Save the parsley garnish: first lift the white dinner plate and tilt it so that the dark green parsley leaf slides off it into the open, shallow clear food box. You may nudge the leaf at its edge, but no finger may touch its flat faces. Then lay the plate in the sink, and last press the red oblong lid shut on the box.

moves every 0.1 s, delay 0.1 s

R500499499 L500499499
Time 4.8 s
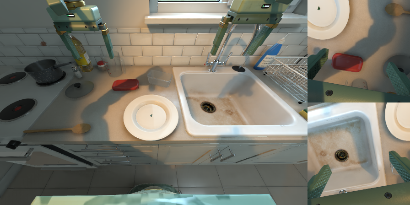C549 R563541335500600499400500500110e607506281 L448546338499600500400499499110e399508287

R500496499e499492497 L500496499e501492497
R500489498e497479492 L500489498e503479492
R500481498e495470490 L500481498e505470490
R500480498e495471492 L500480498e505471492
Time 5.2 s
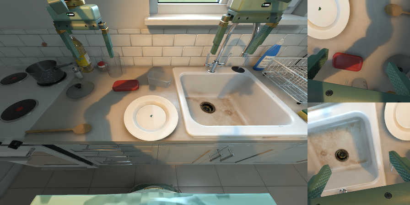C549 R563540335500600499400500500110e606505281 L448545338499600499400499499110e400506286

R500485500e496477495 L500485500e504478495
Re497488497 Le503488498
L500500502
hold
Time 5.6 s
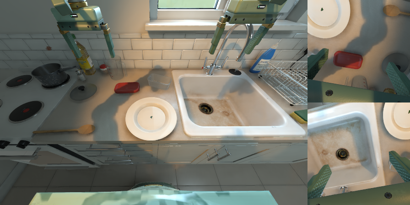C549 R563541338500600499400500500110e605501281 L448546341499600499400499499110e402502286

hold
hold
R493509495501485507500 L513513512505502498489
R487519492503470513500 L526527526511504496478
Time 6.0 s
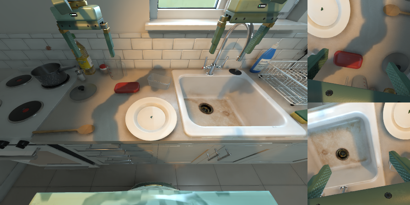C549 R562543337496600500401496490110e607503281 L450548344501600503400501500099e403504288

R488523492505465515500 L531532532513505496500
R487521491507465515500 L531531532514506495488
R486520490509465515500 L530531531515506495500
R486520490511466515500 L528531532516506495487
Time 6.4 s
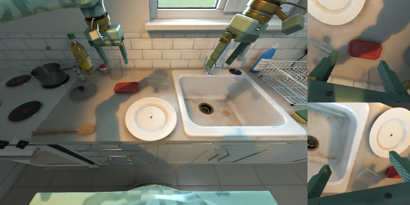C549 R556551334475597502419480446110e614514280 L461561355507598519400506508076e405512293

R487521491513467515500 L528531534516506496500
R488521492514467515500 L528530534517506496488
R488520492516468514500 L526528532518506496500
R487520492519469514500 L524526531518506496500
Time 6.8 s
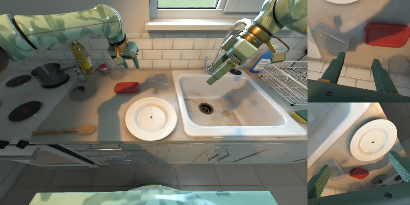C549 R550561330453588502462481410110e622530277 L474575370515590541402508519051e410524299

R488519493520471514500 L521524531518505497500
R489520494522472515500e510523485 L520523531518505497500
R489520494524473515500 L518521530518505497500
R489519494526474514500 L516520528518505498500
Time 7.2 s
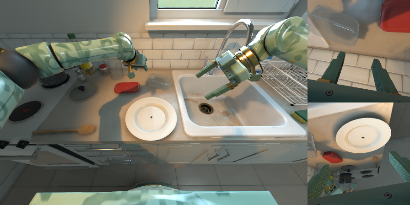C549 R545570327433574503506510401110e626542271 L483586384523576561405506529051e415536303

R490519495527476513500 L513518526518504498500
R490519495528478514500 L511515524517504498500
R490519495530479514500 L506509514511503499500
R491518496531481514500 L502502504
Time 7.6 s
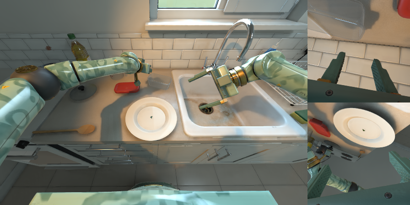C549 R540580325416554504534558426110e629555264 L489594395530558576407500537051e420548304

R491518496532482514500
R491518496533485513500 L500499499501500500500
R492519497534487513500
R492521497533489513500e487542489 L499500500
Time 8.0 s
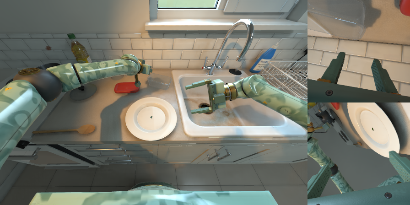C549 R537587324407536505532588466110e628564261 L489593395530557576407500537051e420549305

R490532498525493510500e479551489 Le500497501
R489541498514496505500e474549489
R492529498506498502500e482531493
R497510499
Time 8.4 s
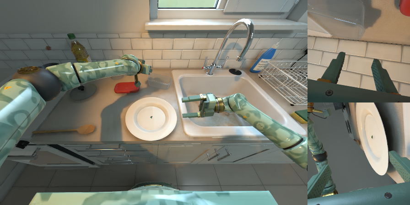C549 R532601323402522504522598498110e620584256 L489593395530557576407500537051e420548305

hold
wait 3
R500499499 L500499499
hold
L499499499
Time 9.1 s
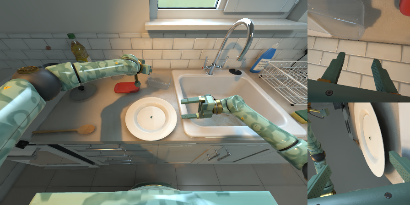C549 R532602323402522504522598499110e618586256 L489593395530557576407500537051e420548305

hold
hold
hold
R489503500e491509501
R477507501e483518503
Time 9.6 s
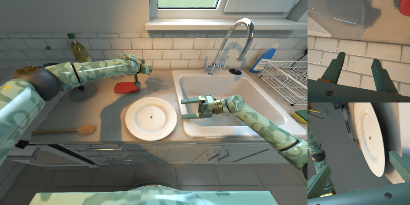C549 R532602323402522504522598499110e618586256 L489593395530557576407500537051e420548305

R472507501
R473504501
R476502501
R479501500
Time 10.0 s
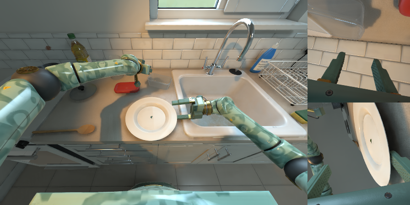C549 R521605323402522504522598499110e611593258 L489593395530557576407500537051e420548304

R484500500
R490499500
R495499500
hold
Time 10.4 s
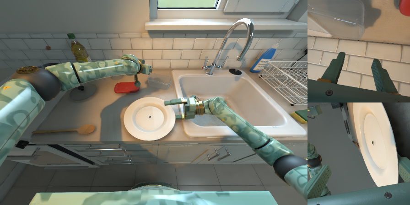C549 R514605324403522504522598499110e607595261 L489593395530557576407500537051e420548304

hold
R499499499500501501495
hold
R500499500501500500500
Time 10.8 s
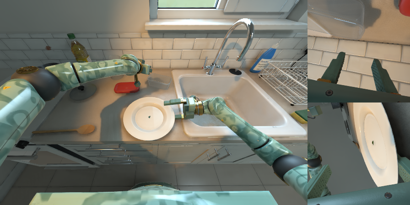C549 R514605323403522505522598499105e607595260 L489593395530557576407500537051e420548304

hold
R500499499500500500479
R500499499
R500500499500500500479
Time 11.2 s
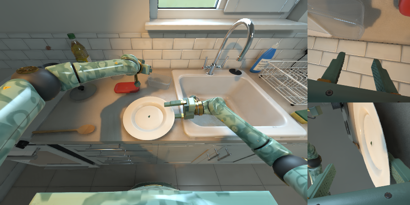C549 R514605324403522505522598499085e607595260 L489593395530557576407500537051e420548304

R500500499
R500501499500500500479
R500501500
R501501500500500501480
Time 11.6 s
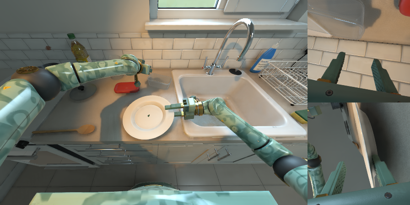C549 R514606324403522505522597499043e607596260 L489593395530557576407500537051e420548305

hold
R501500499500500500477
R500500499
hold
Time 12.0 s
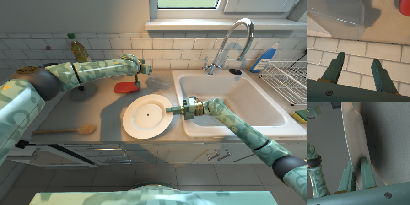C549 R514607323403522504522597499008e607596260 L489593395530557576407500537051e420548304

R500499499
hold
hold
hold
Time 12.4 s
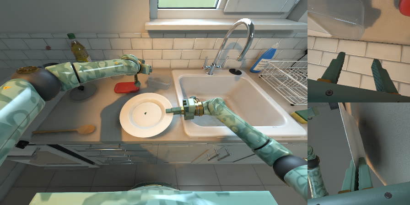C549 R514607324403524504524597499003e607595260 L489593395530557576407500537051e420548304

R500497499
R500496499
hold
hold
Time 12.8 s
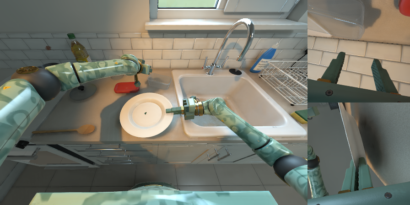C549 R514607324403524504524597499003e607595260 L489593395530557576407500537051e420548304

hold
R505489500500502503500
R511482501500504502500
R520481501501505503500
R527483502501505503500
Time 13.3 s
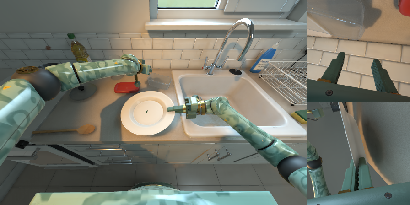C549 R517603324403524508524597498003e610593259 L489593395530557576407500537051e420548304

R534487503500504503500e518487487
R539489505500504502500e518486486
R543491505500505502500e511495482
R546492505501505502500e505503480
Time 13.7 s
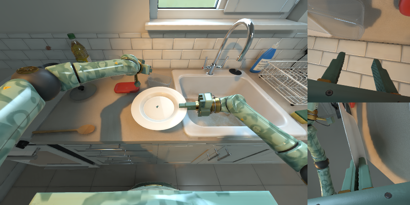C549 R532598326404523514523597496003e618587254 L489593395530557576407500537051e420548304

R548494505501504502500e502505482
R548495506501505502500e499507485 L500500500
R549496506500505502500e498507488 L502504505
R549497505500505503500e497506492 L504510510
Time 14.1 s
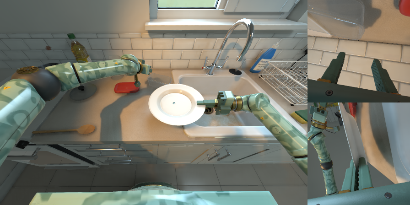C549 R553596328405524520523597495003e620588247 L489593395530557576407500537051e420548304

R549497506501505503500e497505495 L506517513
R550498506501505502500e497504499 L506523515
R549498506501505502500e496504503 L505525513
R548498506501505502500e499500506 L504526510
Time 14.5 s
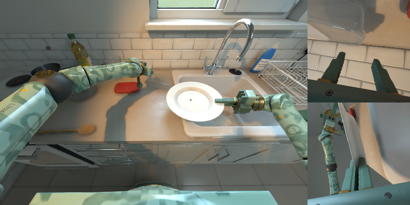C549 R575595331406524526523597493003e620588245 L491601401530557576407500537051e428552306

R545498505501505503500e499499508 L502523506
R541498504501504503500e499498509 L501518502
R533499503501504502500e498498510 L500509500
R525498503e497499509 L500503499
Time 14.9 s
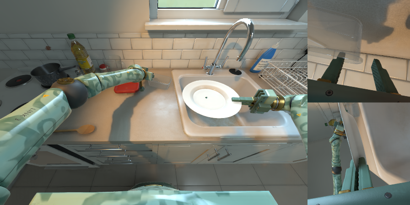C549 R595595333408523531522597492003e620587248 L492611404530557576407500537051e436558305

R512498502501502502500e497501506
Re497503502
R499498499
R499498498501500503500
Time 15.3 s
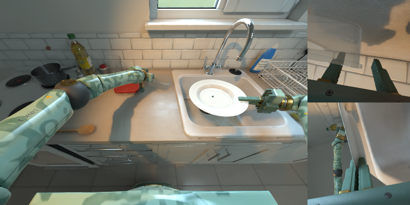C549 R602595334409524535523597492003e620587250 L493612404530557576407500537051e437559305

R500497499501500504500
hold
hold
hold
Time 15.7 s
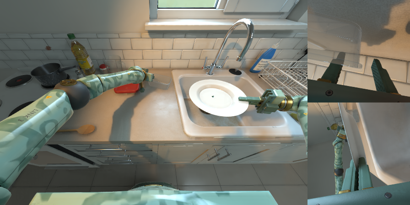C549 R602595334409523534521597492003e620587251 L493612404530557576407500537051e437559305

R499498499
R499499499
hold
R499498499
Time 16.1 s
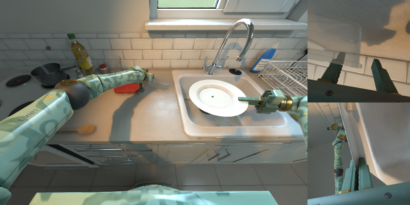C549 R602596334409523534522597492003e620587250 L493612404530557576407500537051e437559305

hold
hold
L499499499500500500471
hold
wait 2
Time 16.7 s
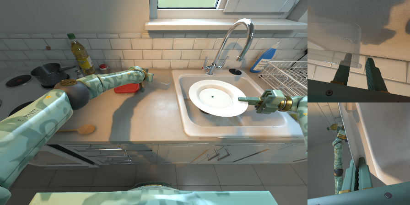C549 R602596334409523534521597492003e620587250 L493612404530557576407500537022e437559305

L500499500500500500485
hold
hold
hold
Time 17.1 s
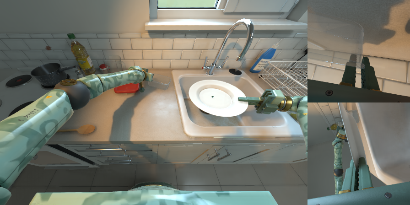C549 R602596334409523534521597492003e620587251 L493612404530557576407500537011e437558305

L500499499500500499496
hold
L499499499501499500504
hold
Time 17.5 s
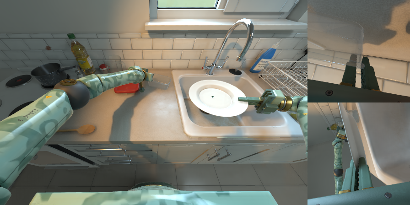C549 R602596334409523534521597492003e620587250 L493612404530557576407500536010e436559305

L500500499500500500500
L500500500
hold
hold
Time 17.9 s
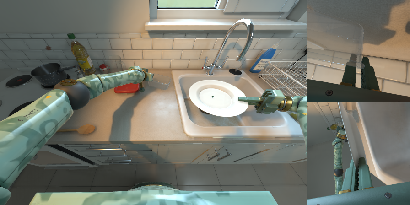C549 R602596334409523534522597492003e620587251 L493612404530557576407500536010e437558305

L500492491500499500500
L501485481500498500500
R499497499 L500484472501496500500
R499497499502500503500 L500488465500496500500
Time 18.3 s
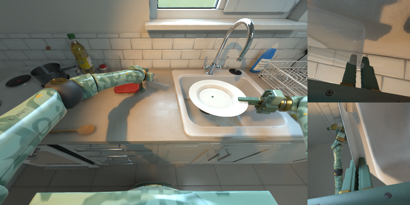C549 R602596334409523534521597492003e620587250 L493608399528557577406500534009e431557305

L501492459500496500504
L502494456500495500500e478504494
L502497452500495500500e483506494
L502501449500495500500e486509494
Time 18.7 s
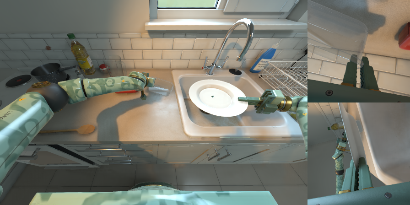C549 R602596334409522534521597492003e620587251 L493605378522557579404500526008e418560302

L502504450500495500500e491513494
L502507454500495500500e496516494
L501509464500495500500e500515495
L501511474500496501500
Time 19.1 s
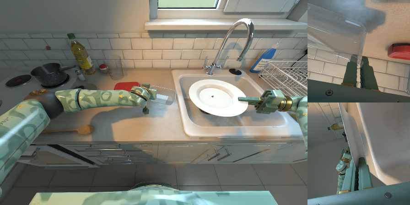C549 R602596334409522534521597492003e620587251 L494607360517557581402500520008e415564300

L501511485
L500509492499500500527
hold
hold
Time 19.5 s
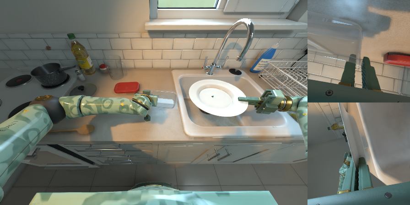C549 R602596334409522534521597492003e620587251 L494611354515557581401501517035e416569298

hold
L500498499
L500487499
L500476499498500501514
L500477497491500502500
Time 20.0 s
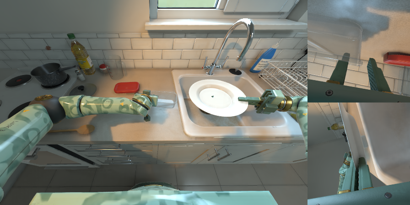C549 R602596334409522534521597492003e620587251 L495608354514558580402500517035e415566299

L502483495485500503518e506477509
L505486493482500503500e510475510
L507485492481500503512
L509484489481500503500
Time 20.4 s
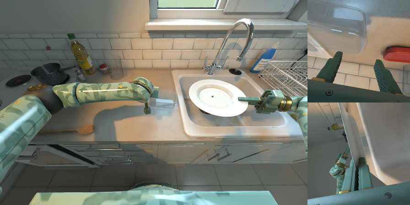C549 R602596334409522534521597492003e620587251 L496600352511575565401500517072e419557303

L511484487481500503513
L513484485482500503500
L515483484482500503512
L517483482481500503500
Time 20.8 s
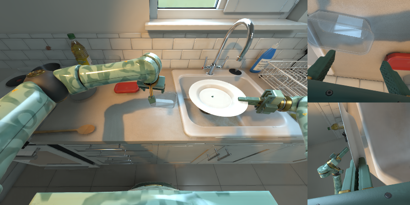C549 R602596334409522534521597492003e620587251 L500594348508589545401500517086e426549306

L520482481481500502512
L522481479482500502500
L521482479483500503500
L513489487489500502500
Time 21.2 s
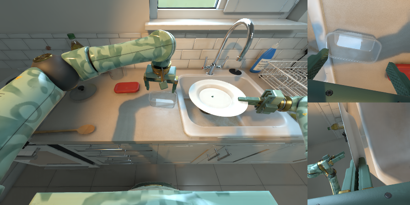C549 R602596334409522534521597492003e620587251 L509586340504598518401500517110e438540307

L504496495
hold
hold
R488493495 L479498507505499500494
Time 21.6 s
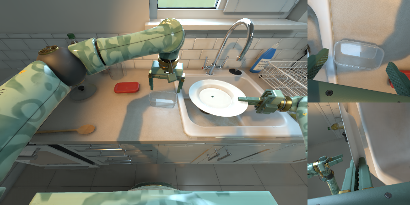C549 R602596334409522534521597492003e620587251 L512584337502600509401500517110e444536307

R477489491501500502500 L458497516510498500488
R468485488500499501500 L450499520511497500500
R465484487500499500500 L452502523511497500494
R464485486499500498500 L456505526511497500500
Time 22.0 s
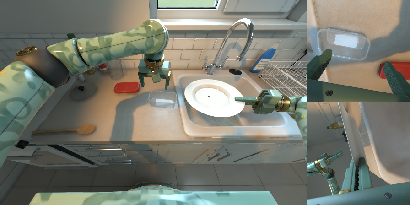C549 R594592331409524535522597491003e619590245 L498583343501598520401498514098e430537307

R462484485498499496500 L459508528511497500493e468518493
R459481484498498494500 L459510531511497500500
R460479486497499492500 L461512533511496500494
R470472494496499490500 L464514534511496499500
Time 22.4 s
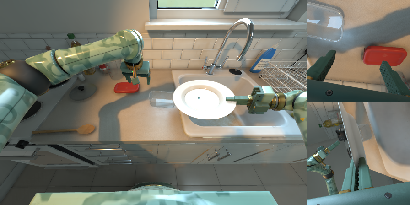C549 R577586325413535534532594488003e619591239 L479586356500593536400497509085e415544303

R480467501495498488500 L467517535512497499493
R484465507495499486500 L469519537512497500500
R484466511495499485500e510456542 L471520539513497499492
R487471518497494488500e494470553 L474522540514497498500
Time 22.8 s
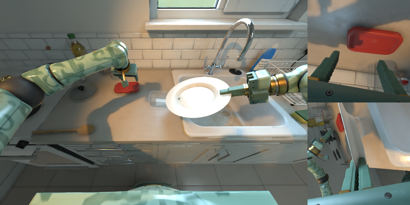C549 R565574325422556528553583480003e628575248 L464594372499586551400496504072e407552299

R490475525498489490500e482479558 L478524540514497499491
R490478529499488492500e476480556 L485525541515497499500
R488478529501487492500e472476552 L490524539516497498500
R485480525502486492500e471474546 L495515522511498498500
